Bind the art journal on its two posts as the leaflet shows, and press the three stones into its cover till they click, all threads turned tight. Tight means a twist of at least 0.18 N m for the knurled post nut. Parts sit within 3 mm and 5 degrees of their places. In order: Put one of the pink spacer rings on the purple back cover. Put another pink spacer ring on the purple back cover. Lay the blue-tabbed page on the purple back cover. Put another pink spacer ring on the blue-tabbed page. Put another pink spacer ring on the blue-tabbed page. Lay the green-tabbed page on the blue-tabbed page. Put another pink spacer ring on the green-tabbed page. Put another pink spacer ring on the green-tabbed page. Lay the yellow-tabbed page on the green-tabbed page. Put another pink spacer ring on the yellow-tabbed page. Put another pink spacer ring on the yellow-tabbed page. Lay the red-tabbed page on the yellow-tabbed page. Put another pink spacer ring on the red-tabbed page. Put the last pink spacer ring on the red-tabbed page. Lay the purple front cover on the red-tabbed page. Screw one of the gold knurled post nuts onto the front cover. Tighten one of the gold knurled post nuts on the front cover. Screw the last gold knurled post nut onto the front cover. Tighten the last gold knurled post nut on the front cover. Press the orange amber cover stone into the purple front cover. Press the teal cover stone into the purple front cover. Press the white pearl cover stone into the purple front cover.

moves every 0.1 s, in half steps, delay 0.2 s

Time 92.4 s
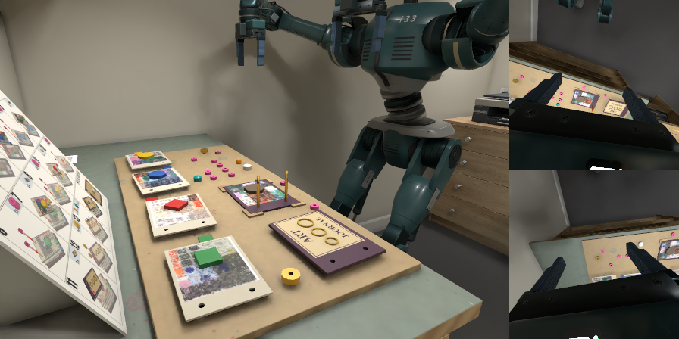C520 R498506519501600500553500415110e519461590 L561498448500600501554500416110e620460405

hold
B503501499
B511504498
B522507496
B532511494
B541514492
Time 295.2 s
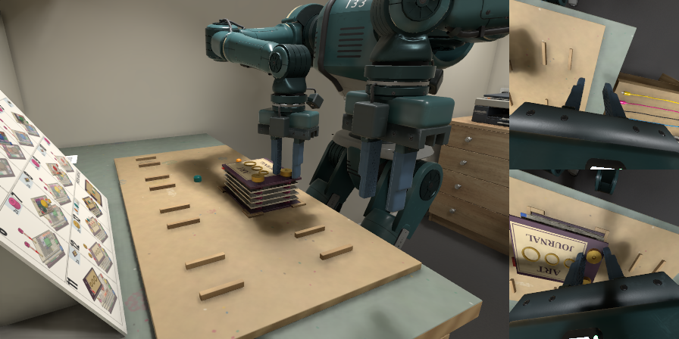C520 R517559400500600500583500444033e481490464 L540545337500600500544500410033e614484336

hold
hold
R500500500500506500500
R500500500500544500500
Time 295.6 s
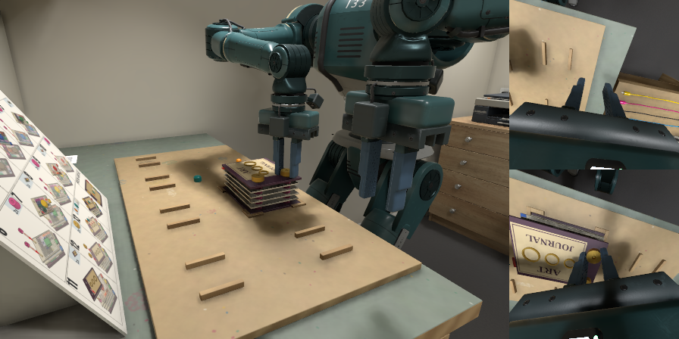C520 R517559400500600500582500443024e481490464 L540545337500600500544500410033e614484336

R500500500500584500500
R500500500500602500500e500510502
R500500500500606500500
R500500500500606500500
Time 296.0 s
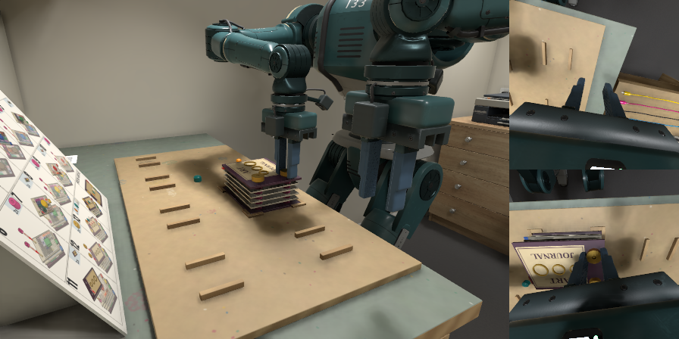C520 R517559400500600500552500415023e481491465 L540545337500600500544500410033e614484336

R500500500500606500500
R500500500500608500500
R500500498500608500500
R500500498500604500500
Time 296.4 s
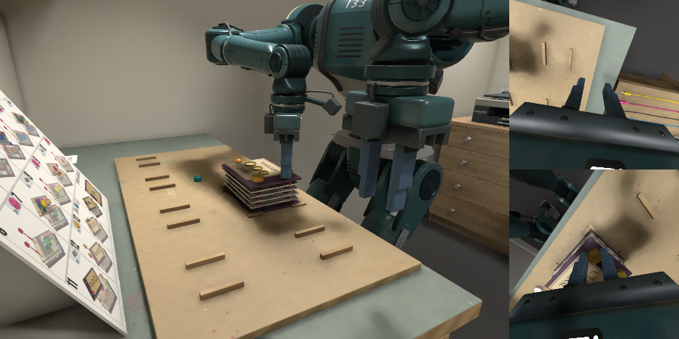C520 R517559400500600500475500403023e481493465 L540545337500600500544500410033e614484336

R500500498500606500500
R500500498500606500500
R500500498500606502500
R500500498498606502500
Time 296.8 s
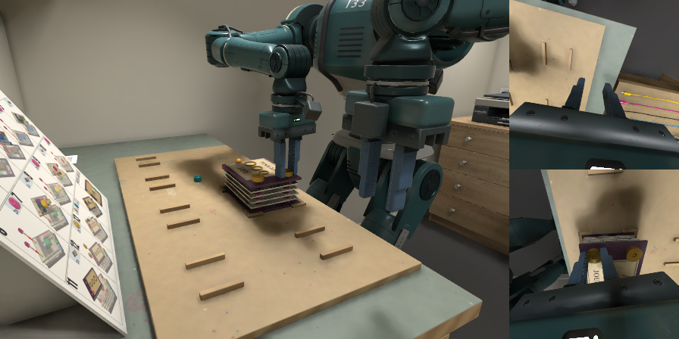C520 R517559400500600501413500451023e481494465 L540545337500600500544500410033e614484336

R500500498498606500500e499514504
R498500498500606500500
R498500498500606502500
R498500498500606502500
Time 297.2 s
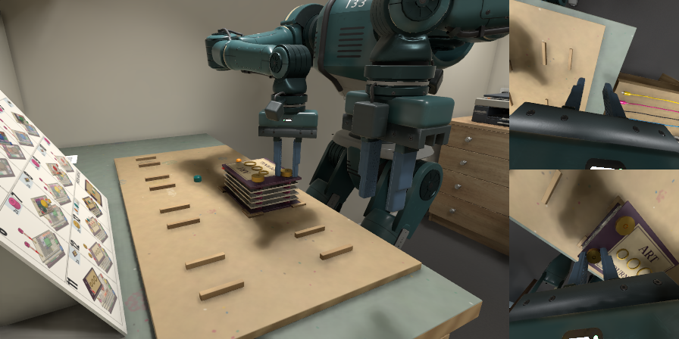C520 R517559401500600500404500527023e481496465 L540545337500600500544500410033e614484336

R498500498498606502500
R498500498498608502500
R498500498500606500500
R498500500500606500500
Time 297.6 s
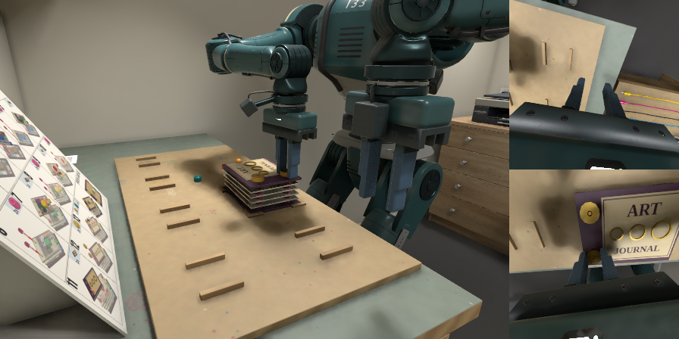C520 R517559400500600500453500588023e481498466 L540545337500600500544500410033e614484336

R498500500500602500500
R498500500500564500500
hold
hold
